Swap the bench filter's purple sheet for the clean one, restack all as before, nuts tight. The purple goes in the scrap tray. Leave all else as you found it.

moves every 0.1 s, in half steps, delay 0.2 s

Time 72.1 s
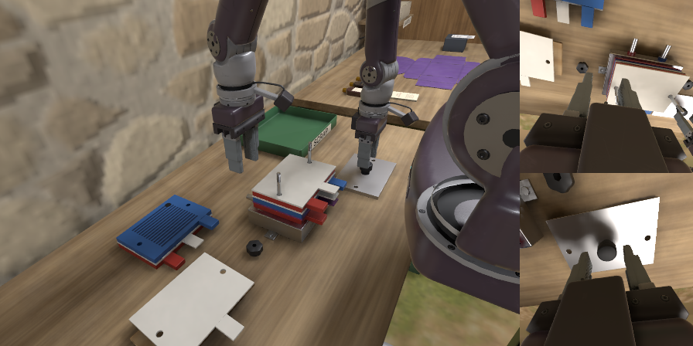C534 R564615428500600500555500584050e565488425 L491585384499600500555500584042e519476346

L619498507
L615504507
L609516506
L581536504
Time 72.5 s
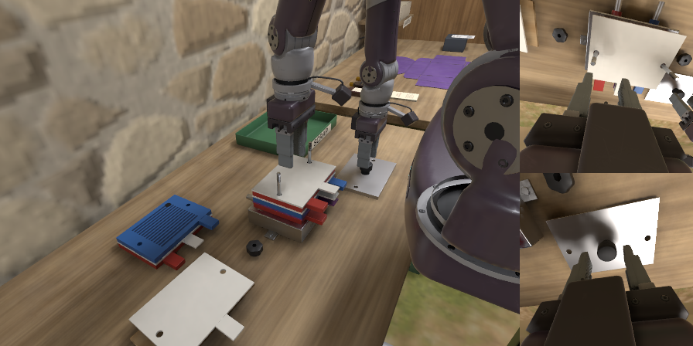C534 R564615428500600500555500584050e565488425 L515585386499600500554500584042e532472348

L542566500
L512576499
L502564498
L500548496
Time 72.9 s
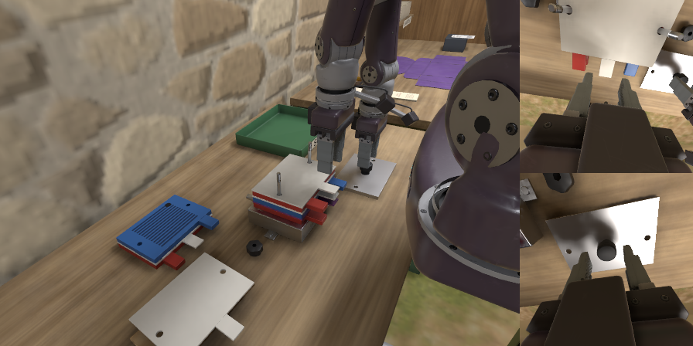C534 R564615428500600500555500584050e565488425 L532593387500600500554500584042e540476353

L502538496
L502526496
L502512498
L500502498
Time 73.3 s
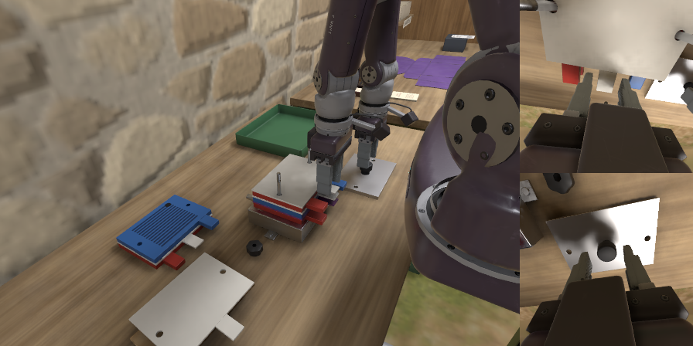C534 R564615428500600500555500584050e565488425 L532604387501600500554500584042e538484359

hold
hold
L502498498500500502480
hold
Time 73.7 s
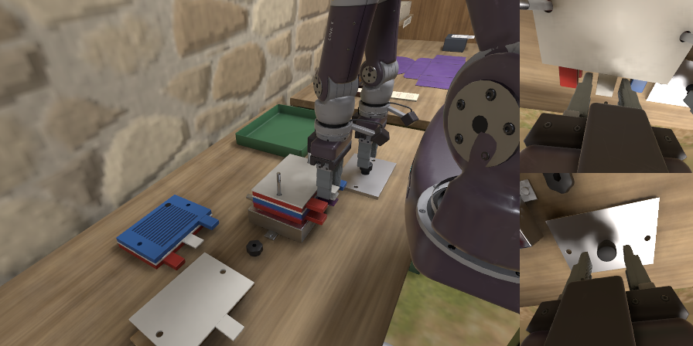C534 R564615428500600500555500584050e565488425 L532606387501600500554500584042e538486359

hold
hold
L500484498
L500456498500500500495
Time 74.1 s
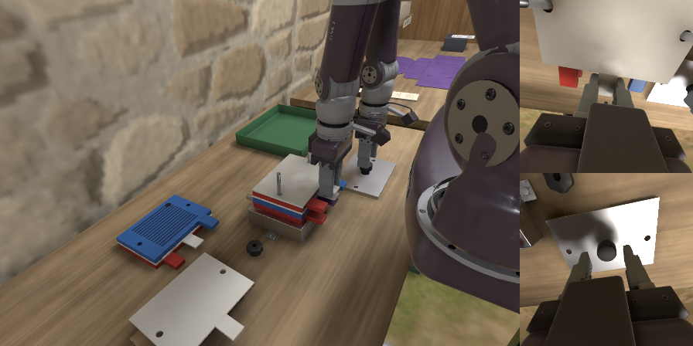C534 R564615428500600500555500584050e565488425 L532606387500600500554500584025e538486359

L500426498
L500402498
L483406492
L452432484
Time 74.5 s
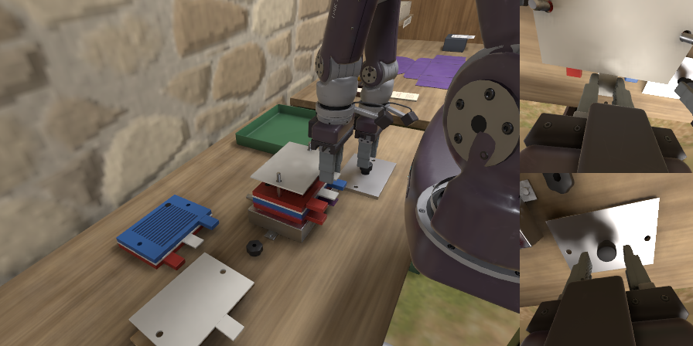C534 R564615428500600500555500584050e565488425 L532595387500600500554500584025e539479355

L422462479
L401484475500500500500
L391496472
L389500470
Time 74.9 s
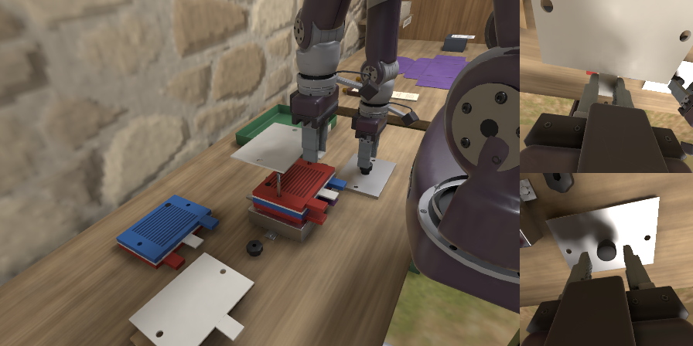C534 R564615428500600500555500584050e565488425 L520583384500600500554499584025e536470346

L389500468
L389498470
L389500470
L387502470
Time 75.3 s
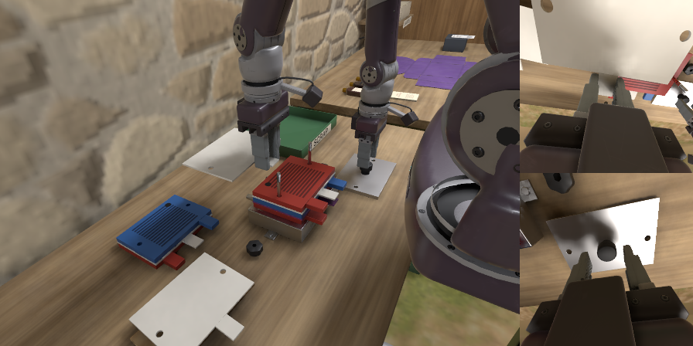C534 R564615428500600500555500584050e566488425 L497583379501600501554499584025e523472343

L389508470
L393522470
L405544473
L424572479
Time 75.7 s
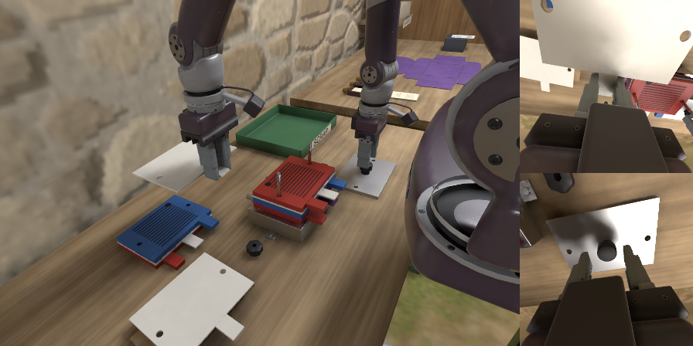C534 R564615428500600500555500584050e566488425 L473584373501600500554499584025e511477341

L446592485
L471606491
L489604495
L500590496
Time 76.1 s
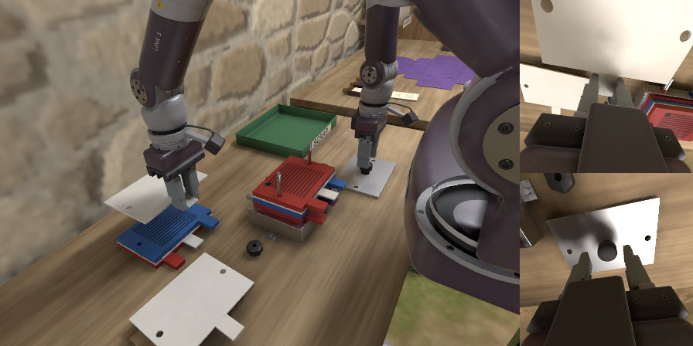C534 R563615428500600500555500584050e566488425 L458600370501600500554500584025e498490341

L502570496
L502548498
L502528498
hold
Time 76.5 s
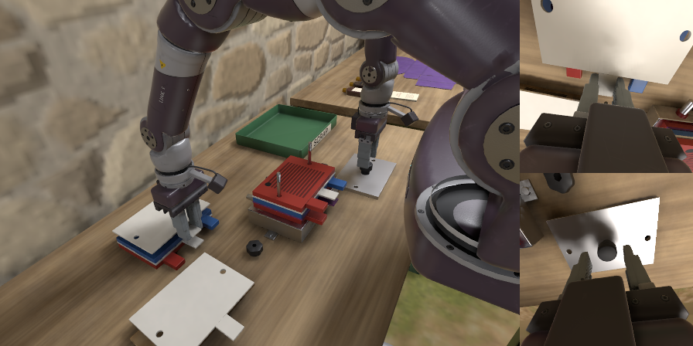C534 R564615428500600500555500584050e566488425 L458617370500600500554500584025e493505344

hold
hold
L502500498500500500516
hold
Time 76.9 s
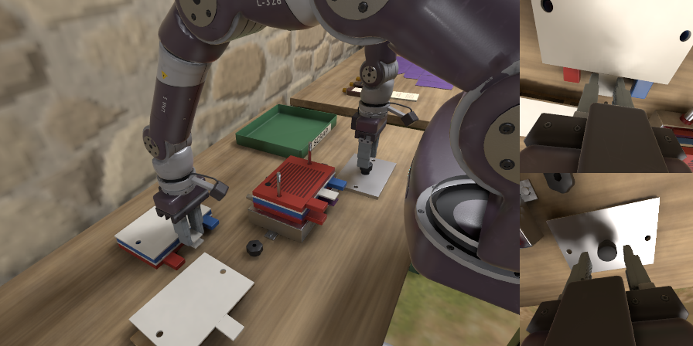C534 R564615428500600500555500584050e566488425 L458620370500600500554500584025e492508345

hold
hold
L502490500
L502474500
L502450498
